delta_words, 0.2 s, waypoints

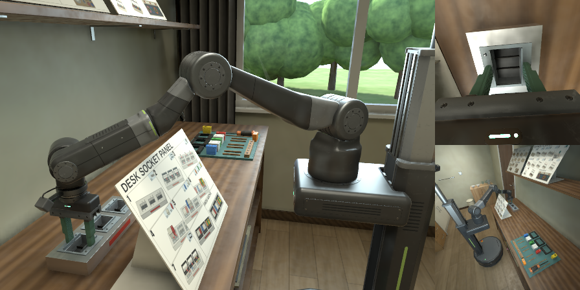R -348 485 701, 0 100 0, -98 0 21, 50. Base. Camera 541, 0 32 95, 100 0 0

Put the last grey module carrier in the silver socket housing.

R down 1 tipaway 0 open 12
